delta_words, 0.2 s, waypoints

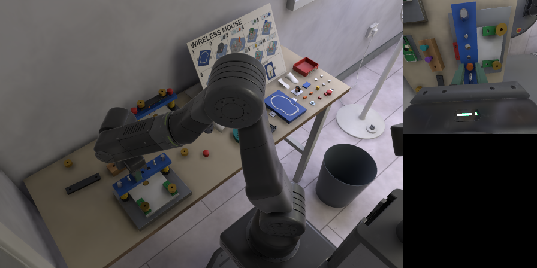R -222 836 531, 0 100 0, 62 0 -78, 25. Base. Camera 945, -2 77 63, 100 2 0

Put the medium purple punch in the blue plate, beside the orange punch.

R left 1 up 19 away 3 tipaway 0 B500500500
